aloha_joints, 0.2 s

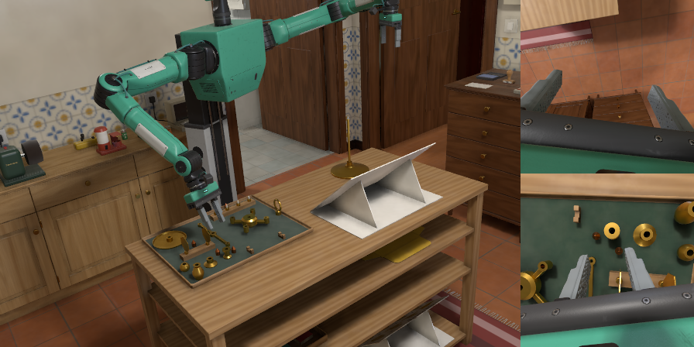R joints 82 94 -117 96 -102 31 17, 449 -663 118, 41 -5 -91, -14 -99 -1, 44. L joints 107 57 -92 84 -82 104 -101, 623 418 484, 0 0 -100, -77 64 1, 110. Torso joints 752. Base. Camera 1443 -1738 902, -54 74 -40, 83 55 -10
[1.876, 0.988, -1.599, 1.474, -1.424, 1.814, -1.767, 1.00, 1.428, 1.638, -2.047, 1.678, -1.773, 0.537, 0.302, 0.40, 0.752, 0.000, 0.000, 0.000]

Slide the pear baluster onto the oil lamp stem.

[1.877, 0.988, -1.599, 1.473, -1.424, 1.815, -1.768, 1.00, 1.412, 1.634, -2.080, 1.555, -1.572, 0.365, 0.059, 0.40, 0.751, 0.000, 0.000, 0.000]
